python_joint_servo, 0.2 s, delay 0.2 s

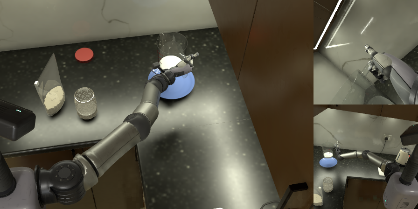R joints 86 57 56 47 -10 59 51, 607 -633 233, 89 -38 24, -39 -92 1, 0, tips 56 80 66, 19 36 50, 4 37 46, -10 36 43. Torso joints 821. Camera -543 -299 1490, 59 -11 -80, -17 -99 1
arm.servo_j([1.504, 0.991, 0.980, 0.819, -0.170, 1.023, 0.885])
arm.gripper.move(0.000)
arm.move_thumb(0.056, 0.080, 0.066)
arm.move_index(0.019, 0.036, 0.050)
arm.move_middle(0.004, 0.037, 0.046)
arm.move_ring(-0.010, 0.036, 0.043)
torso.move(0.821)

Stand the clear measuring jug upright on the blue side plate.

arm.servo_j([1.503, 0.986, 0.984, 0.809, -0.159, 1.015, 0.880])
arm.move_thumb(0.054, 0.081, 0.067)
arm.move_index(0.019, 0.037, 0.048)
arm.move_middle(0.005, 0.040, 0.045)
arm.move_ring(-0.010, 0.037, 0.041)
